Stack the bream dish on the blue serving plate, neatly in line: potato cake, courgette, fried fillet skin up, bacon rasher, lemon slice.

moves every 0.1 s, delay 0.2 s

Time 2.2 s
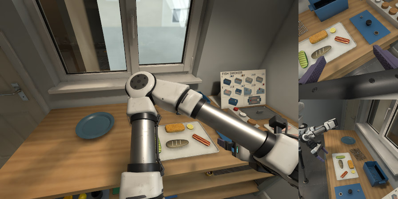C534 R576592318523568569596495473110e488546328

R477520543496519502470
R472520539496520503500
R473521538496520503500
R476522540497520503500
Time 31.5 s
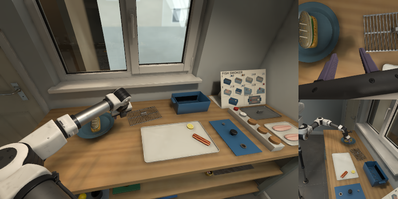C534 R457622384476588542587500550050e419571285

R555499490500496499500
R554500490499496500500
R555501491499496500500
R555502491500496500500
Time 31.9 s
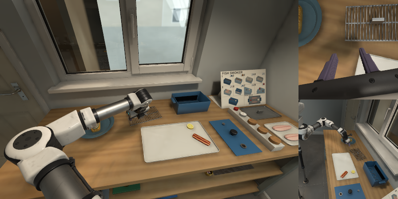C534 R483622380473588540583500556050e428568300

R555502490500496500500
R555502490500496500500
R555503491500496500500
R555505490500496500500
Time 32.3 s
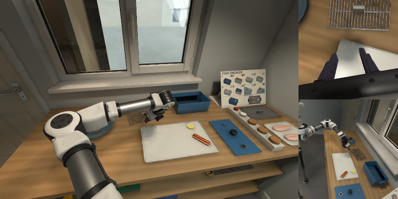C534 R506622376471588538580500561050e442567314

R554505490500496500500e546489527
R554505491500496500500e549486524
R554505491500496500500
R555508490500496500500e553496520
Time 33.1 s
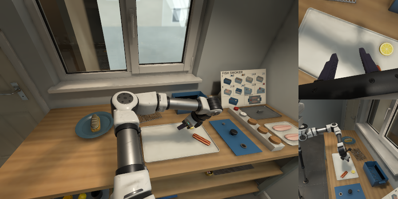C534 R551627368465587535572501570050e484562333

R551517491500496500500e555503503
R546519492501497500500e551502500
R539520493501497500500e542509499
R525522495e528513499
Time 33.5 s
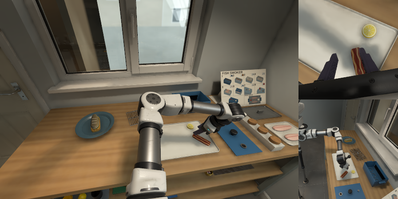C534 R570633364463587533568501574050e501564334

R514520498500498500500e516511499
R505512499e506507500
Re501504501
hold
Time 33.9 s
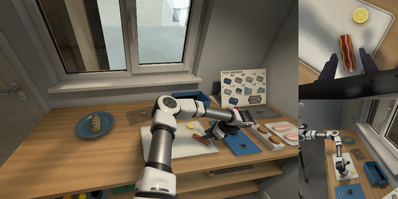C534 R579642362462587532565501576050e515569334

hold
R494507503500501499500
R488512504500502499500
R489514504
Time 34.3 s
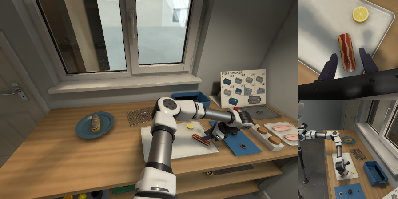C534 R579642362462587532565500576050e514570334

R496512502
R500509500
R501507499
R500504500
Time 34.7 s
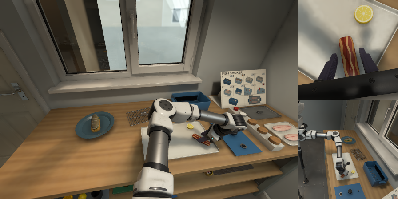C534 R576648364463587533567500575050e511572335

hold
hold
R500500500500500500483
hold
hold
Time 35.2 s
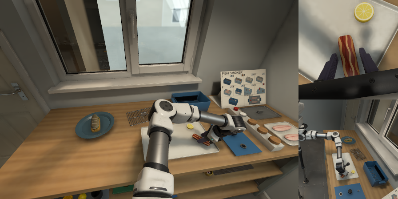C534 R576649364463587533567500575050e511573335

hold
hold
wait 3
R500492500
R498483500
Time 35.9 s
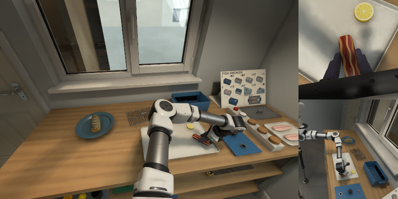C534 R576649364463587533567500575035e511573335

R490474502500501500500
R479470504500503500500
R464470507500504501500
R453474508500504501500
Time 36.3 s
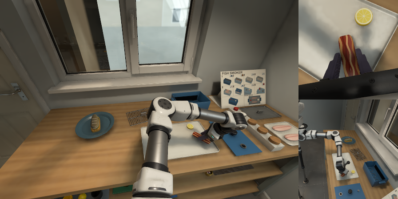C534 R573642364464587533567500574035e506567335

R446479510500504500500
R445482510500504500500
R444485510500504500500
R444487510500505501500
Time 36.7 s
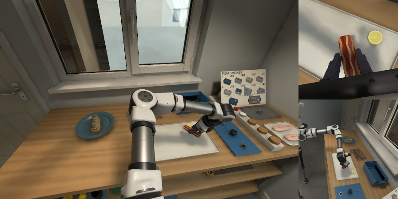C534 R554631368466587536572499570035e484559332

R443489511500505501500
R443490511500504501500
R443491511500504500500
R443492510500504500500e450508473
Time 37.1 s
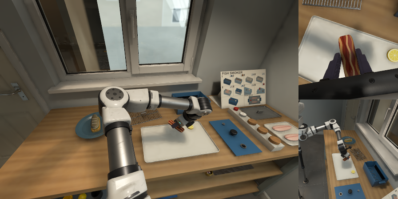C534 R530626372468587538576500564035e463553323

R442493510500504500500e451513471
R442494511500504501500e457508469
R442494511500504501500e462500466
R443495510500504500500
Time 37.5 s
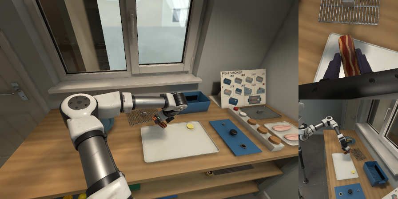C534 R506622376471587540580500560035e443556311

R443496511500504500500
R443497511500504500500
R442498510500505501500
R442498510501505501500
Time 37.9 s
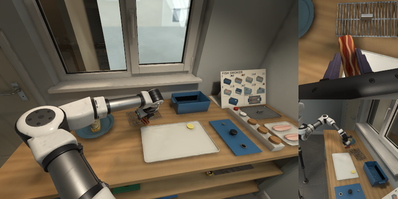C534 R483621381473587541584500555035e430556297

R442499510501504500500
R442500511500504500500
R442501511500504500500
R442502510500504500500
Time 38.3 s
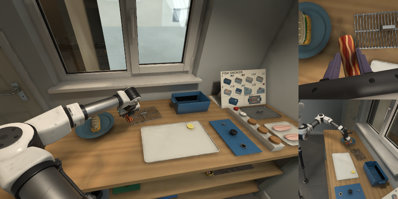C534 R458620385476587543587500549035e421559285

R443504510500504500500
R443505510501505500500
R443508510501505500500
R444510509500504501500
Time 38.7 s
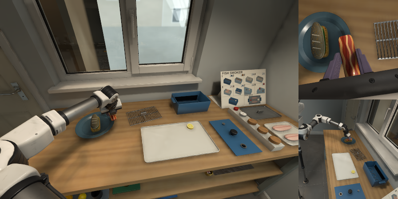C534 R434621390478587544590500544035e417564279

R450515509500504501500
R458518508
R471521505500502500500
R484519503500502500500
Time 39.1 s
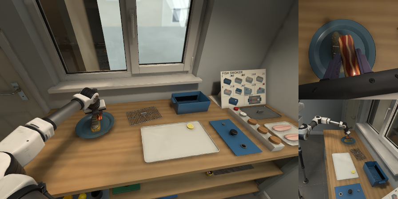C534 R412627394481587546593500538035e415571278

R494512501
hold
hold
hold
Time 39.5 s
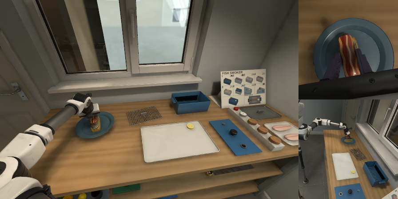C534 R406633395482587546593500536035e415575278

R500504500
R500508500
R500510500
R500508500
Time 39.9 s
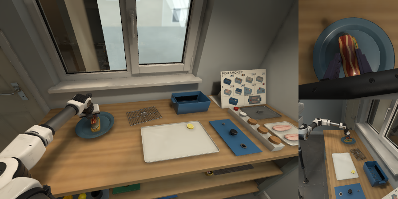C534 R406635395482587546593500536035e415575278

R500506500
R500504500500501500513
hold
hold
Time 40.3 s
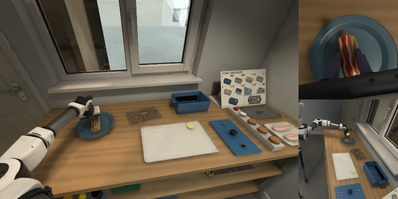C534 R406637395482587546594500535035e415577278

hold
hold
hold
hold
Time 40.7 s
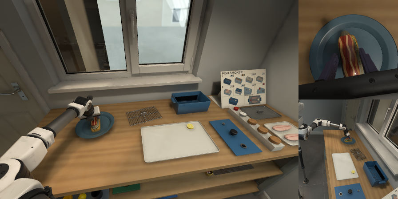C534 R406637395483587546594500535048e415577278

hold
R500492500
R502484500500500500512
R511475500500502500500
R523471499500504500500
R539473499501505500500
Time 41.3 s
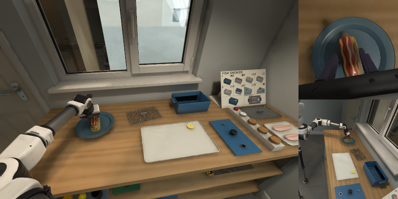C534 R408632395483587547594500534048e415574278

R550479498500506500500
R557486498500507500500
R558489499500507500500
R559493498500507500500
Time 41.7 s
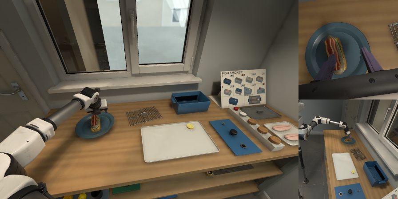C534 R427622394487586548597500526060e416567278

R559495498500507500500
R559497498500507500500
R560498498500507499500
R560499498500507499500
